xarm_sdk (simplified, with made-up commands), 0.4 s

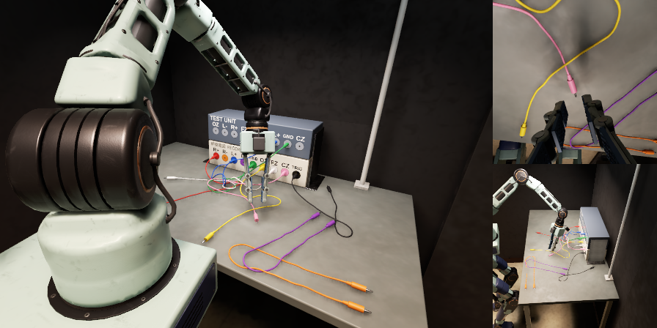R 461 -64 79, -32 -13 -94, 39 -92 0, 26. Base. Camera -157 -224 444, 88 28 -39, 31 -95 3
arm.set_servo_cartesian([460.6, -64.4, 78.7, -179.9, 20.3, 22.9])
arm.set_gripper_position(159)
base.move(0.0, 0.0, 0.0)

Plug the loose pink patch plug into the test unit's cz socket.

arm.set_servo_cartesian([463.8, -64.4, 34.6, -179.9, 20.3, 22.9])
